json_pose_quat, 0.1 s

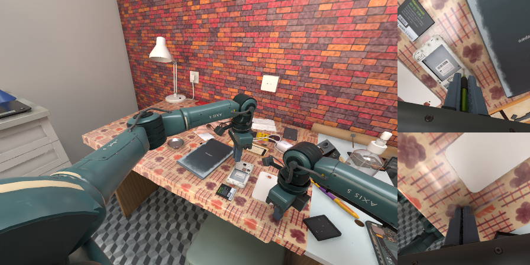R 471 29 13, 0 1 -100, 94 -33 0, 2. L 585 214 60, 0 -1 -100, 73 69 0, 11. Base. Head 35 30. Camera 103 52 455, 71 49 -51, 57 -82 0
{"right": {"position": [0.471, 0.029, 0.013], "rotation": [0.003, -0.816, -0.578, -0.004], "gripper": 0.002}, "left": {"position": [0.585, 0.214, 0.060], "rotation": [0.003, 0.395, 0.919, -0.002], "gripper": 0.011}, "base": [0.000, 0.000, 0.000], "head": [0.611, 0.532]}

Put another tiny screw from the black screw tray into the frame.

{"right": {"position": [0.471, 0.029, 0.011], "rotation": [0.003, -0.815, -0.580, -0.005], "gripper": 0.005}, "left": {"position": [0.585, 0.214, 0.058], "rotation": [0.003, 0.396, 0.918, -0.002], "gripper": 0.000}}
